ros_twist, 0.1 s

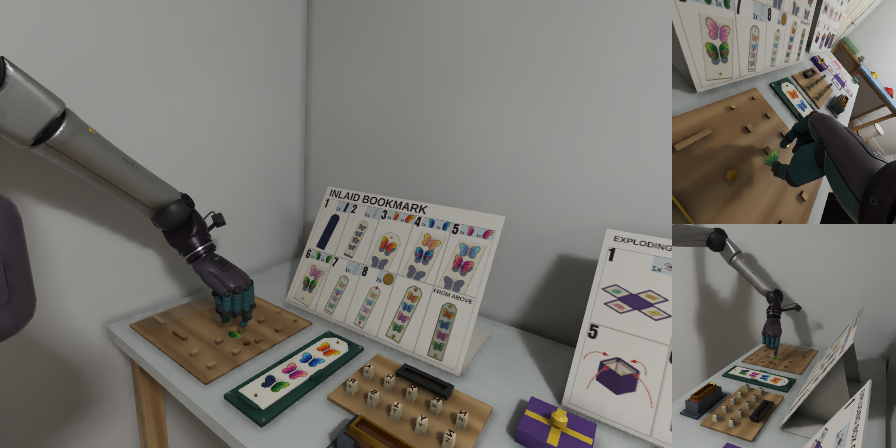R 584 51 42, 1 0 -100, -4 -100 0, 13, tips 15 28 124, 15 67 126, 7 44 74, -10 40 66, -22 39 60. Base. Camera -6 -306 423, 93 25 -26, 27 -96 4

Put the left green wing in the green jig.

twist: {linear: {x: -0.006, y: -0.006, z: -0.030}, angular: {x: 0.08, y: 0.03, z: -0.38}}
gripper: {position: 0.013}
thumb: {thumb_x: 0.000, thumb_y: 0.000, thumb_z: 0.000}
index: {index_x: 0.000, index_y: 0.000, index_z: 0.000}
middle: {middle_x: 0.000, middle_y: 0.000, middle_z: 0.000}
ring: {ring_x: 0.000, ring_y: 0.000, ring_z: 0.000}
little: {little_x: 0.000, little_y: 0.000, little_z: 0.000}
cmd_vel: {linear: {x: 0.000, y: 0.000}, angular: {z: 0.00}}
